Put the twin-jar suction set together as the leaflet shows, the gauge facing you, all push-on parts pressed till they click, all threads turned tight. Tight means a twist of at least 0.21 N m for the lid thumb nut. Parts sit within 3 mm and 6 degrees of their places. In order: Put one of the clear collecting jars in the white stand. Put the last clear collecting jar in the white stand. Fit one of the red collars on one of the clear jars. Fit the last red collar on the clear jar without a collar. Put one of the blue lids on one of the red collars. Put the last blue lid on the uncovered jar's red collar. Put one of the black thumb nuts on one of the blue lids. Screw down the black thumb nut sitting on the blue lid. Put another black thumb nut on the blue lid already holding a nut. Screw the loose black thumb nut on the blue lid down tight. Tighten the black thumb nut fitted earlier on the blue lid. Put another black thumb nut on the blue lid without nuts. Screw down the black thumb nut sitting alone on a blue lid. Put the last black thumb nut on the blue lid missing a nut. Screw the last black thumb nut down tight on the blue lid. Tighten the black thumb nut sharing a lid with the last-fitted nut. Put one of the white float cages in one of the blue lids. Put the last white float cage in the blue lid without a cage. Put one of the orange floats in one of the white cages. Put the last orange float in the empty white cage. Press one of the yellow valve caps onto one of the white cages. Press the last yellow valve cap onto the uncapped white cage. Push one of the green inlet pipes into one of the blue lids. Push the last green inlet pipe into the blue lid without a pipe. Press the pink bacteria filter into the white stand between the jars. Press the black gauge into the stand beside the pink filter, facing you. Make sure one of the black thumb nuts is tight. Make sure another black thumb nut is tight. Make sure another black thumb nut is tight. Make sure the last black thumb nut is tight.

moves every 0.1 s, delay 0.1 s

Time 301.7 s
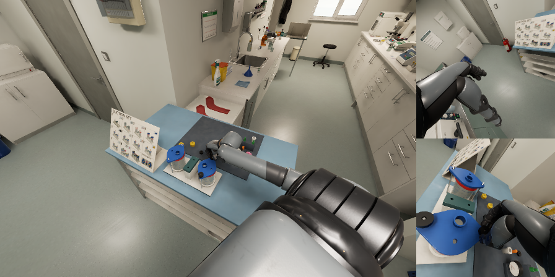C546 R506666378500600499442501582018t514530623i525564624m506564624r487540563e584606297 L355558218501600499562499421096t517513622i529394623m506393625r482393621e407570145 E462545

R500500501501531499500t507528489i499485495m500486493r500500497
R500500501501531499500t508528489r500500497
R500500501500530500500m500486494
R501500501500530500500t509528489r500501498
R501500500500529499500
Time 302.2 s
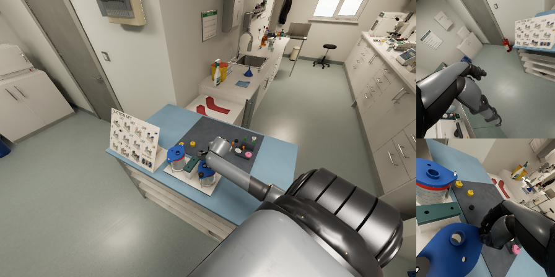C546 R506666378499600499495501600017t514530623i525564624m506564624r487540559e570619288 L355558218501600499562499421096t517513622i529394623m506393625r482393621e407570145 E462545

R500500500500519499500
Rr500501499
R501500500500502500500
hold
Rt510528489r500501499
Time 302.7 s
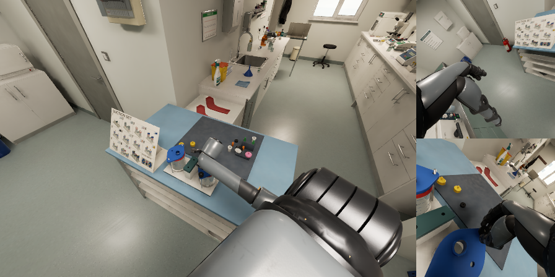C546 R506666378500600499518501598017t514530623i525564624m506564624r487542557e561622286 L355558218501600499562499421096t517513622i529394623m506393625r482393621e407570144 E462545

hold
R501500500500506500500e496500502
R501500500500514500500
R501500500500519500500t510528489
R501500500500520499500
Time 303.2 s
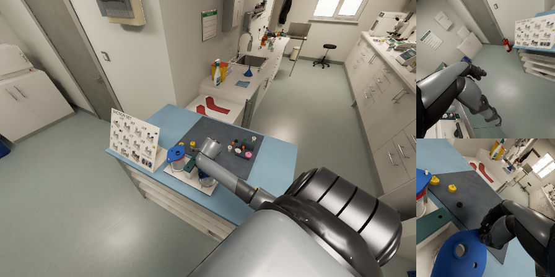C546 R506666378500600499530501595017t514530623i525564624m506564624r486543556e559623287 L355559218501600499562499421096t517513622i529394623m506393625r482393621e407570144 E462545

R501500500500514499500
Rt511529488m500487494
hold
hold
R502500500500500500500t505516495i499491497m500492497
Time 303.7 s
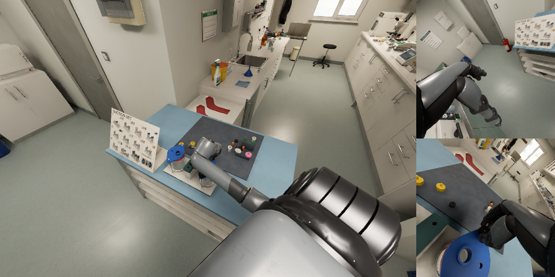C546 R506666378500600499545500589017t516530623i525564624m506563624r486543556e553624287 L355559218501600499562499421096t517513622i529394623m506393625r482393621e407570144 E462545

R502500500500499500500t499501500i500499500m500499500
Rt499499500i500501500m500501500
R502501500500499500500t499499500i500501500m500502500
Rt500499500i500502500m500502500
Rt500498500i500502500m500503500
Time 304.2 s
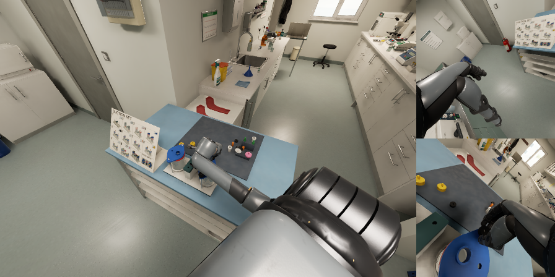C546 R506666378500600500543500590022t515527623i525566625m506565624r486543556e554624287 L355559218501600499562499421096t517513622i529394623m506393625r482393621e407570144 E462545

Rt501493500i501507500m500507500r500499503
Rt501493500i501508500r500498506
Rt501496500i500504500r500497507
Ri500501500r500499506
Rt501497500i500502500m500504500r500500504
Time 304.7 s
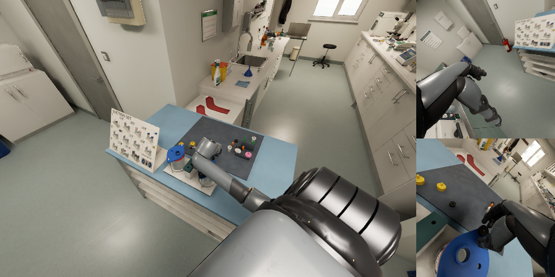C546 R506666378500600500543500590036t516520623i526573625m506572624r487540563e554624287 L355559218501600499562499421096t517513622i529394623m506393625r482393621e407570144 E462545

R499499500i500503500r500500503
Rr500500502
R501498500t500499500
R506488502
R513479505
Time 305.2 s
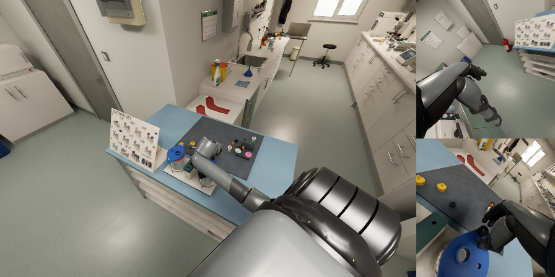C546 R507665378500600500543500590042t517518623i526576625m506576624r487540566e554624287 L355559218501600499562499421096t517513622i529394623m506393625r482393621e407570144 E462545

R529483511500499500500
R544492516500498500500e526493502
R551498519500497500500
R552501520500497500500
R553503520500498500500
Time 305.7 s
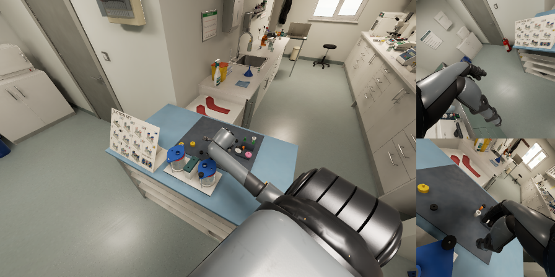C546 R526659386500600500540500592042t517517623i526576625m506576624r487540567e564621288 L355558218501600499562499421096t517513622i529394623m506393625r482393621e407570144 E462545

R552504520500498500500
R551504519500498500500
R551504519500498500500e521487504
R552505519501498500500
R552506520501498500500
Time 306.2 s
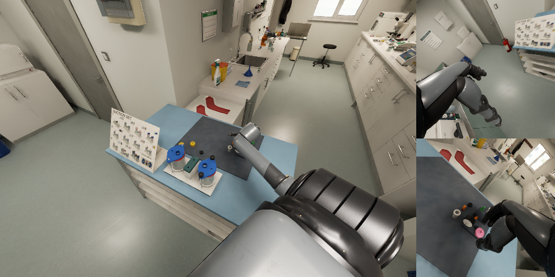C546 R555662397500600499536501593042t517517623i526576625m506576624r487540567e576616289 L355559218501600499562499421096t517513622i529394623m506393625r482393621e407570145 E462545

R551507519500498500500
R551506519500498500500
R550506519501498500500
R547506518501498500500
R538505514501498500500
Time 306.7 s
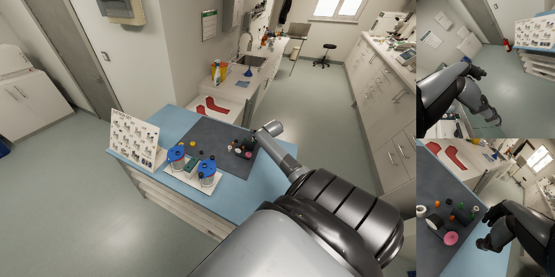C546 R582665407500600499532501595042t517517623i526576625m506576624r487540567e582609294 L355559218501600499562499421096t517513622i529394623m506393625r482393621e407570144 E462545

R528503510
R514501505
R504500502
hold
hold
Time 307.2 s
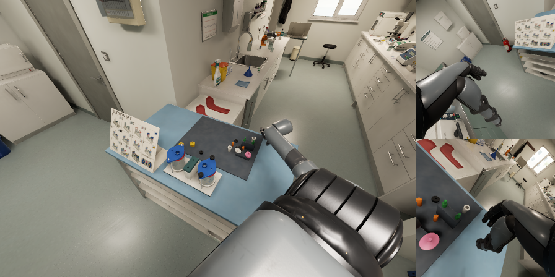C546 R592667411499600500530500595042t517517623i526576625m506576624r487540567e583605299 L355558218501600499562499421096t517513622i529394623m506393625r482393621e407570144 E462545

hold
hold
B504500501
B515500504
R499500501 B530500509
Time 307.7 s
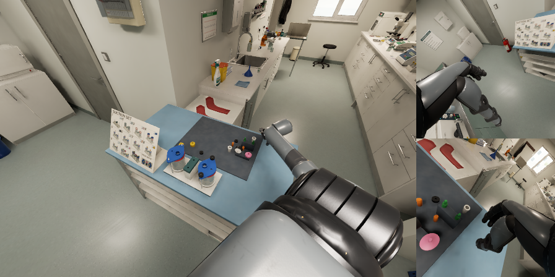C546 R592667411499600500530500595042t517517623i526576625m506576624r487540567e583605299 L355558218500600500562499421096t517513622i529394623m506393625r482393621e407570145 E462545

B543501515
B552501519
B555501518
B552501516
B544501514
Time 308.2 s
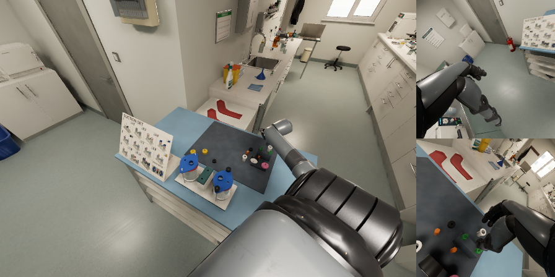C546 R593667410500600500530500595042t517517623i526576625m506576624r487540567e586605295 L356559218501600499562499421096t517513622i529394623m506393625r482393621e409570141 E462545

B532501510
B516501505
hold
hold
hold
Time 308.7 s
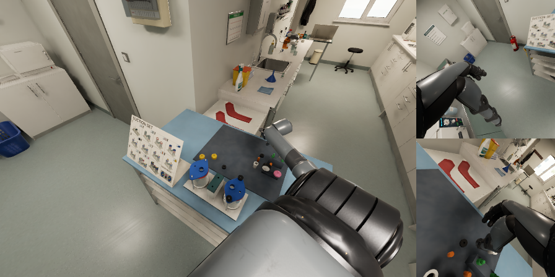C546 R593667411500600500530500595042t517517623i526576625m506576624r487540567e583605299 L355559218501600499562499421096t517513622i529394623m506393625r482393621e407570144 E462545

hold
hold
hold
hold
hold
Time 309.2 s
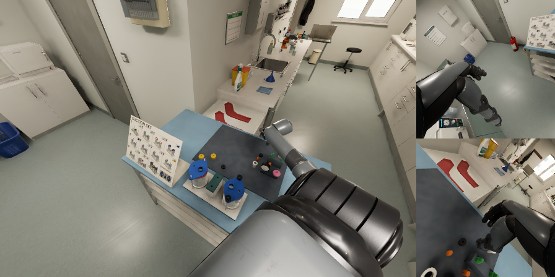C546 R592667411500600500530500595042t517517623i526576625m506576624r487540567e583605298 L355559218501600499562499421096t517513622i529394623m506393625r482393621e407570144 E462545

hold
B500500500
R500503500 L499503501
R499510501e500509500 L499510501e500509500
R499518501e500518500 L500518500e500518500
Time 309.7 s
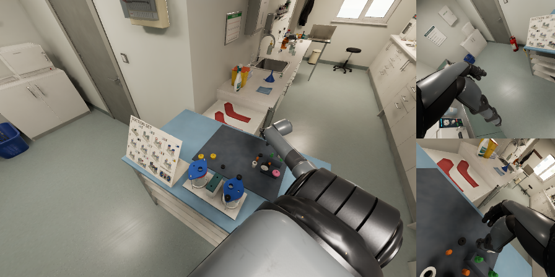C546 R592667411500600500530500595042t517517623i526576625m506576624r487540567e583605299 L355559218500600499562499421096t517513622i529394623m506393625r482393621e407570144 E462545

R500523500e499523500 L500524500e500523500
R501524500e498522501 L500525500e501524500
R501524499e499521500 L500524499e501523499
R500521500e500520500 L500521500e501520500
R500519500e500520500 L500519500e500519500
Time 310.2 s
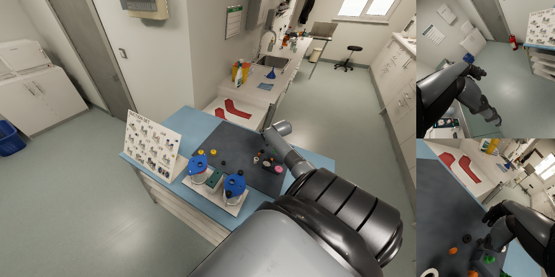C546 R592669411500600500530500595042t517517623i526576625m506576624r487540567e582605299 L355560218501600499562499422096t517513622i529394623m506393625r482393621e408570144 E462545

R500519500e501520500 L500519500e499519500
R500518500e501520499 L500517500e499519501
R500513500e502519499 L500513500e497516501
L500506500
R500501500
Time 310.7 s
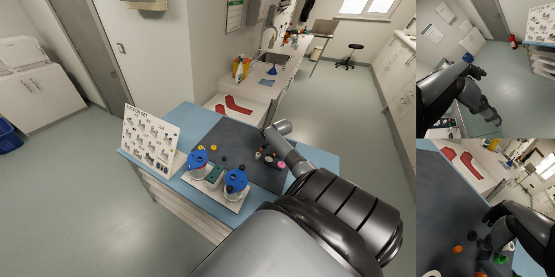C546 R592667411500600500530500595042t517517623i526576625m506576624r487540567e583605299 L355559218501600499562499421096t517513622i529394623m506393625r482393621e407569144 E462545

hold
hold
hold
R496511499
R493521498
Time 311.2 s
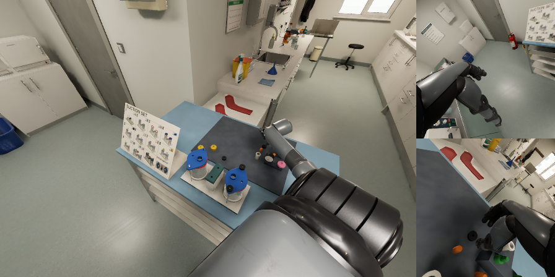C546 R592667411500600500530500595042t517517623i526576625m506576624r487540567e583605299 L355559218501600499562499421096t517513622i529394623m506393625r482393621e407570144 E462545

R495524498
R498522499
R499519499
R500514500
R500508500
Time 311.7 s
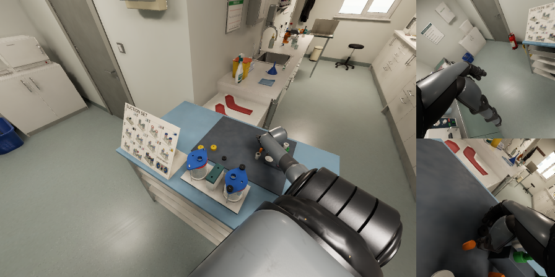C546 R590679410500600500530500595042t517517623i526576625m506576624r487540567e578608300 L355559218501600499562499421096t517513622i529394623m506393625r482393621e407570144 E462545

hold
hold
hold
R500501500t500503500i500497500m500498500
R500500499t500505500i500495500m500495500
hold
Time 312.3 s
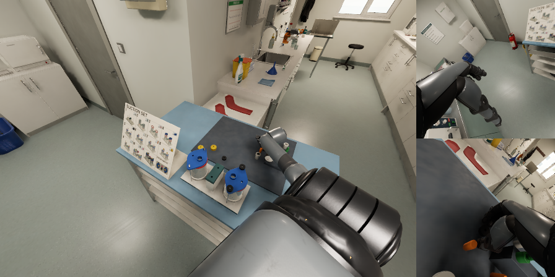C546 R590679411500600500530500595040t517518623i526575625m506575624r487540567e577608301 L355559218501600499562499421096t517513622i529394623m506393625r482393621e407570144 E462545

Rt500504500i500495500m500495500
R500500500t500504500i500495500m500495500
Rt500504500i500495500m500495500
Rt500504500i500495500m500495500
Rt500504500i500495500m500495500
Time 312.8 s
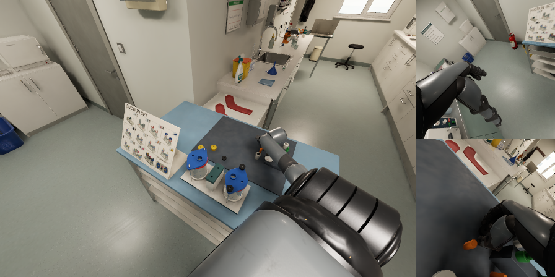C546 R590679410500600500530500595027t517524624i525567625m506567624r487540567e578608301 L355559218501600499562499421096t517513622i529394623m506393625r482393621e407570144 E462545

Rt500505500i500495500m500495500
Rt500505500i500495500m500495500
Rt500503499i500499499m500499499
Rt501509498i500496499m500497499r500500498
R501500500t501515496i500494498m500495497r500500497
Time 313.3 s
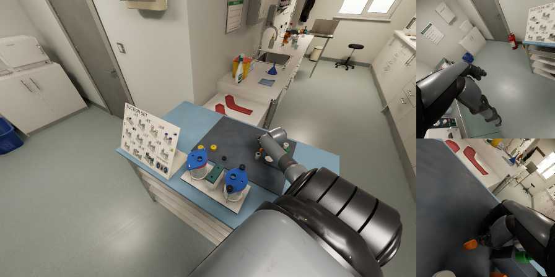C546 R590679410500600500530500595021t517525624i525563625m506563625r487540567e578608301 L355559218501600499562499421096t517513622i529394623m506393625r482393621e407570144 E462545

R500499500t502516496i499493498m500493497
R500497500t501516496i499491498m500492497r500500497
R500496500i499491497r500500497
hold
Rt502516496r500500497
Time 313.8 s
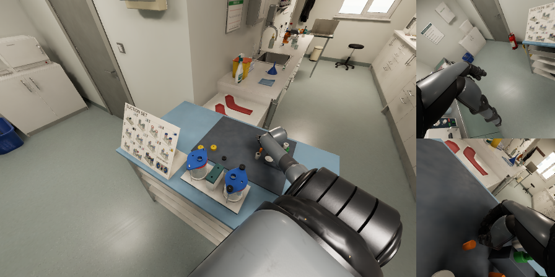C546 R590678410500600500530500595019t516527623i525563625m506563624r487540562e578608300 L355559218501600499562499421096t517513622i529394623m506393625r482393621e407570144 E462545

hold
hold
R500497500r500501498 L500498500
R500491500e501492500 L500492500e500493500
R500484500e501483500 L500484500e500484500
R500477500r500501498e501478500 L501477499e499478500
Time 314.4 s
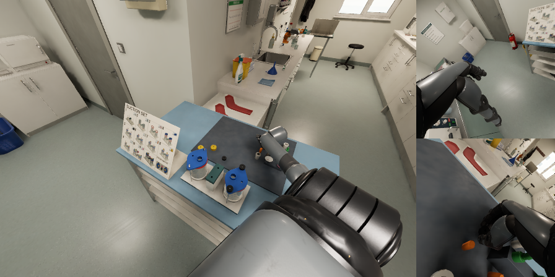C546 R590678410500600500530500595019t516527624i525563624m506563624r487541558e579608300 L355558218501600499562499422096t517513622i529394623m506393625r482393621e407570144 E462545

R500474500e502478499 L501473499e498476501
R500476500e501479499 L500476500e499477501
R500479500e500479500 L500480500e500479500
R500480500e500479500 L500480500e500480500
R500479500e500479500 L500479500e500480500
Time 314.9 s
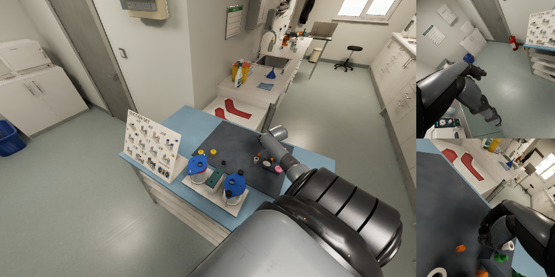C546 R590676410500600500530500595019t516527624i525563624m506563624r487542556e579608300 L355557218501600499562499421096t517513622i529394623m506393625r482393621e406569145 E462545

R500481500e499480500 L500481500e501480500
R500486500e498481501 L500486500e503483499
R500493500e498488501 L500493500e502491499
R500498500
hold
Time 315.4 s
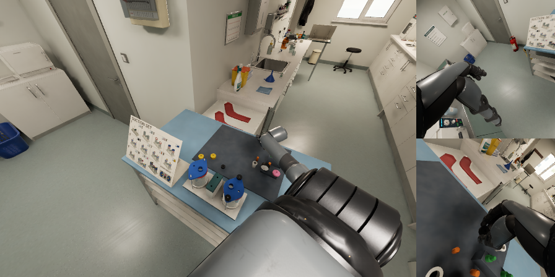C546 R590678411500600500530500595019t516527624i525563624m506563624r487542556e578608300 L355558218500600499562499421096t517513622i529394623m506393625r482393621e407570145 E462545

hold
hold
R486495495500493500500
R471490489500485500500
R461487485500479500500
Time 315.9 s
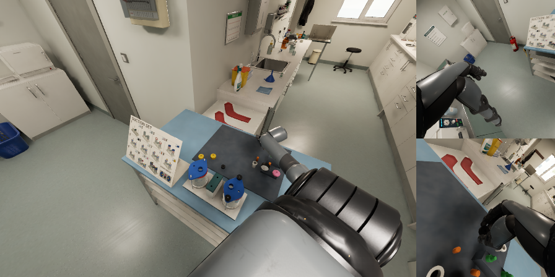C546 R588677410500600500527500596019t516527624i525563624m506563624r487542556e579608299 L355558218501600499562499421096t517513622i529394623m506393625r482393621e407570144 E462545

R456486483500476500500
R453485482500474500500
R451485482500474500500
R451486482499474501500
R452487482499474501500
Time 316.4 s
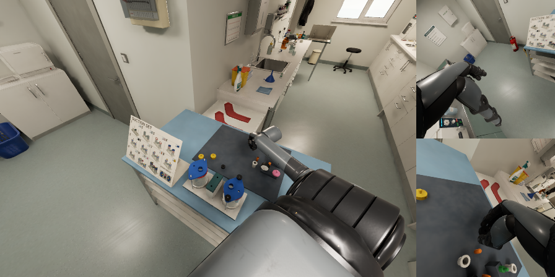C546 R564670401501600501483499599019t516527624i525563624m506563624r487542556e588605291 L355558218501600499562499421096t517513622i529394623m506393625r482393621e407570145 E462545

R452486482499474500500
R451486482500474500500
R451486483500474501500
R451486483499474501500
R450486483499473500500t503516496i499492498r500501500
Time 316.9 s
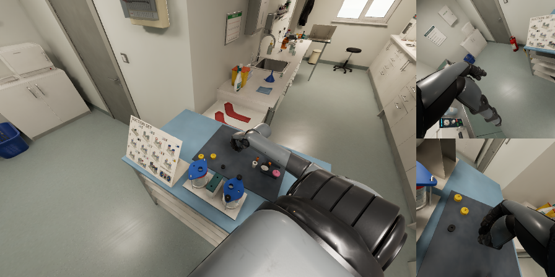C546 R538663391501600501439500579019t516527624i525563624m506563624r487542556e592599294 L355558218501600499562499421096t517513622i529394623m506393625r482393621e407570145 E462545

R451488482500474500500
R450488482500474501500
R450489482499474501500
R452491483499475500500
R454494484500476500500
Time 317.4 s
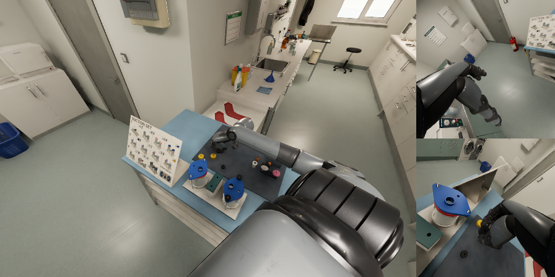C546 R511656381500600500409500541019t517528624i525563625m506563624r486543556e589595304 L355558218501600499562499421096t517513622i529394623m506393625r482393621e407570144 E462545

R465501488500482501500
R478507492500488501500
R491506496500494500500
hold
hold
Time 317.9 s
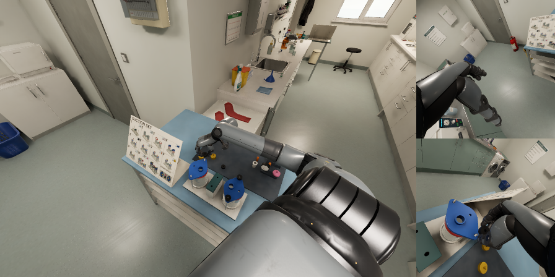C546 R495657375500600501401500513019t517528624i525563625m506563624r486543556e581597312 L355558218501600499562499421096t517513622i529394623m506393625r482393621e407570144 E462545

R500500500
hold
R499502501
R499504501499500500500
R498506500
